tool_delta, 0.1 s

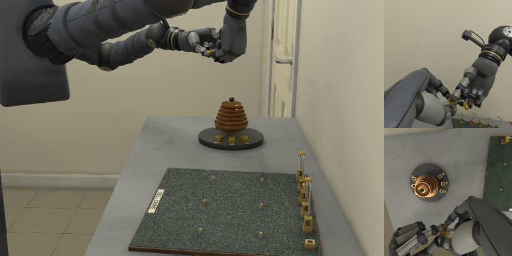R 62 220 1424, -59 46 66, 35 89 -30, 11, tips 15 28 125, 15 65 126, 6 43 74, -10 40 66, -22 39 59. L 56 221 1438, 31 35 -88, -92 33 -19, 2, tips 15 -34 124, 16 -58 125, 7 -45 63, -10 -43 56, -22 -41 51. Base. Camera 491, 0 29 96, 100 0 0

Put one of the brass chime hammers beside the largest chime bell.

R500500500500500500498t500503500i500497500m500500500r500500500l501500500 L500500500500500500498t502486495i502513495m500500500r500500500l500500500 B500500500
